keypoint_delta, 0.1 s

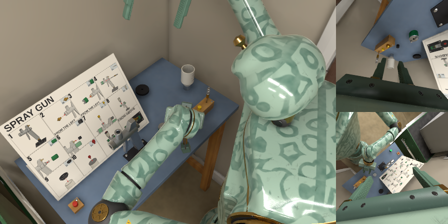R -31 351 540, -28 90 -34, -87 -39 -31, 110. L 55 744 589, 9 72 69, -98 -6 18, 33. Base. Camera 905, 0 78 63, 100 0 0

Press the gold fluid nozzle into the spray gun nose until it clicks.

L521533538501512487501508489 B500500500
